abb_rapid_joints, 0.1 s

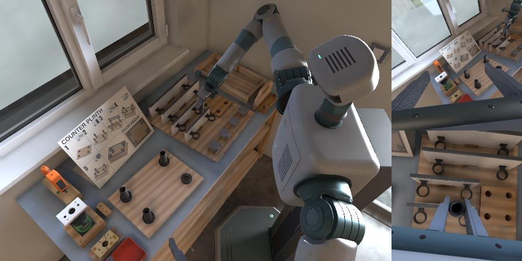R joints -16 92 -18 135 -138 67 96, 396 -514 173, 30 -23 -93, -59 -80 1, 31. L joints 27 58 16 121 -69 81 -31, 506 321 546, 44 -80 -41, -90 -38 -21, 128. Torso joints 834. Base. Camera 383 482 1205, 2 -62 -78, -100 -4 0
T_ROB_R: MoveAbsJ [-15.9,91.8,-17.6,135.0,-137.9,66.6,96.4], vmax, fine, tool0;
T_ROB_R: g_MoveTo 31.0;
T_ROB_L: MoveAbsJ [26.7,58.1,16.2,121.5,-69.0,81.1,-31.0], vmax, fine, tool0;
T_ROB_L: g_MoveTo 128.0;
Set_torso [834.3];
Set_base [0.0,0.0,0.0];

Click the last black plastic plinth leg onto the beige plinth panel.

T_ROB_R: MoveAbsJ [-1.3,75.0,-20.1,136.9,-137.6,82.2,79.2], vmax, fine, tool0;
T_ROB_R: g_MoveTo 1.4;
T_ROB_L: MoveAbsJ [26.7,58.1,16.2,121.4,-69.0,81.1,-31.1], vmax, fine, tool0;
Set_base [-0.1,0.0,0.0];
